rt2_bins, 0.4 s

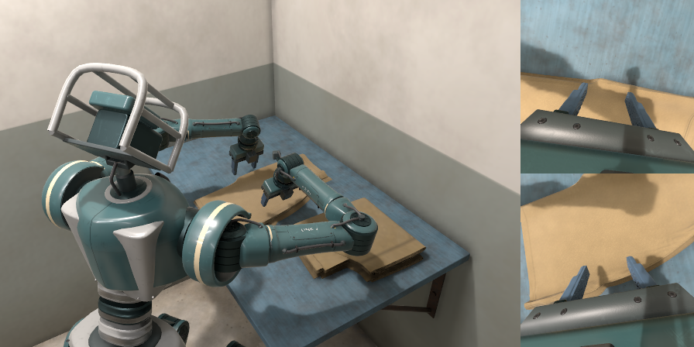R 489 -119 64, 27 41 -87, 85 -53 1, 68. L 603 58 68, 18 29 -94, 84 -54 0, 68. Base. Camera -509 -642 917, 72 41 -56, 46 -88 -5

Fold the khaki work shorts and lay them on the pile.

0 126 127 112 128 128 128 97 128 126 111 128 128 128 97 128 128 128
